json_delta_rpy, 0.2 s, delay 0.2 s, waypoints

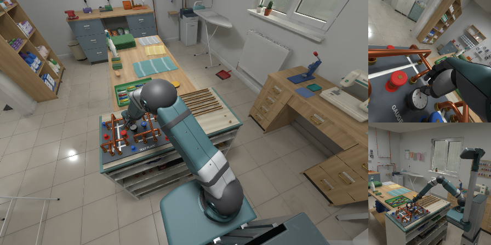R 653 278 95, 12 6 -99, 91 40 13, 15, tips 18 32 125, 24 62 125, 6 62 125. Base. Head -21 51. Camera 10 146 792, 59 -22 -78, -35 -94 0

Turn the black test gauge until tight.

{"arm": {"position": {"x": 0.5, "y": -0.6, "z": -4.7}, "rotation": {"roll": 0.0, "pitch": -0.7, "yaw": 0.3}, "grip": 0.18, "thumb": {"thumb_x": -4.2, "thumb_y": -1.2, "thumb_z": 0.1}, "index": {"index_x": 0.0, "index_y": -0.4, "index_z": 0.1}, "middle": {"middle_x": 0.0, "middle_y": 0.5, "middle_z": -0.3}}, "base": {"forward": 0.2, "left": 0.0, "turn_left": 0.0}, "head": {"pan": 0.2, "tilt": -0.5}}
